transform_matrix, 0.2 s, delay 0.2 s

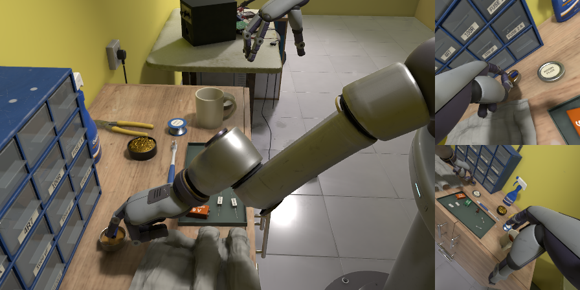R 517 0 239, 0 0 -100, 88 47 0, 106, tips 16 -12 136, 28 115 137, 5 116 138, -18 116 134. L 653 450 26, 12 6 -99, -93 -35 -14, 0, tips 36 -86 104, 29 -124 132, 5 -28 84, -11 -25 77. Camera 394 842 565, 25 -78 -58, -95 -30 0
right matrix: -0.469 0.883 0.000 0.517 0.883 0.469 0.000 0.000 0.000 0.000 -1.000 0.239; gripper: 0.106; thumb: 0.016 -0.012 0.136; index: 0.028 0.115 0.137; middle: 0.005 0.116 0.138; ring: -0.018 0.116 0.134
left matrix: 0.356 -0.926 0.123 0.653 -0.934 -0.351 0.065 0.450 -0.017 -0.138 -0.990 0.026; gripper: 0.000; thumb: 0.036 -0.086 0.104; index: 0.029 -0.124 0.132; middle: 0.005 -0.028 0.084; ring: -0.011 -0.025 0.077

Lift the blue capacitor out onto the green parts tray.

left matrix: 0.364 -0.923 0.128 0.654 -0.931 -0.361 0.049 0.449 0.001 -0.137 -0.991 0.016; index: 0.029 -0.125 0.132; middle: 0.005 -0.027 0.084
